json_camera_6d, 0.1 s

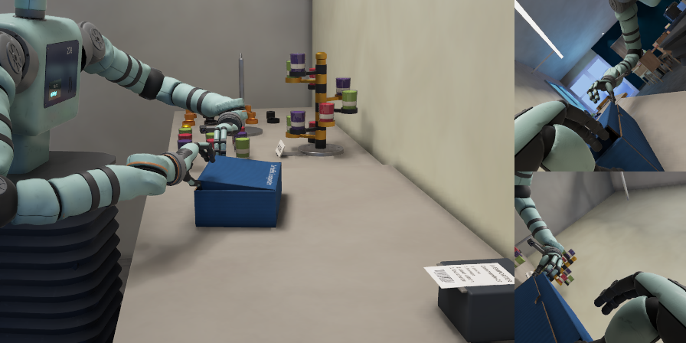R -115 0 1423, 40 46 80, 31 -88 35, 46, tips 15 12 104, 18 71 106, 3 70 105. L -90 -34 1673, -2 93 -37, 6 37 93, 33, tips 13 -15 105, 18 -63 106, 3 -58 105. Base. Camera 464, -2 -97 -25
{"right": {"position": [-0.115, 0.000, 1.423], "rotation": [-0.862, -0.111, 0.495, 0.315, -0.883, 0.349], "gripper": 0.046, "thumb": [0.015, 0.012, 0.104], "index": [0.018, 0.071, 0.106], "middle": [0.003, 0.070, 0.105]}, "left": {"position": [-0.090, -0.034, 1.673], "rotation": [-0.998, 0.003, 0.061, 0.058, 0.368, 0.928], "gripper": 0.033, "thumb": [0.013, -0.015, 0.105], "index": [0.018, -0.063, 0.106], "middle": [0.003, -0.058, 0.105]}, "base": [0.000, 0.000, 0.000]}

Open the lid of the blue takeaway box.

{"right": {"position": [-0.116, 0.001, 1.424], "rotation": [-0.861, -0.111, 0.496, 0.315, -0.883, 0.348], "gripper": 0.045, "thumb": [0.015, 0.013, 0.105], "index": [0.018, 0.071, 0.106], "middle": [0.004, 0.071, 0.105]}, "left": {"position": [-0.115, -0.041, 1.669], "rotation": [-0.991, 0.047, -0.125, -0.101, 0.349, 0.932], "gripper": 0.035, "thumb": [0.013, -0.015, 0.105], "index": [0.018, -0.064, 0.106], "middle": [0.003, -0.063, 0.106]}, "base": [0.000, 0.000, 0.000]}
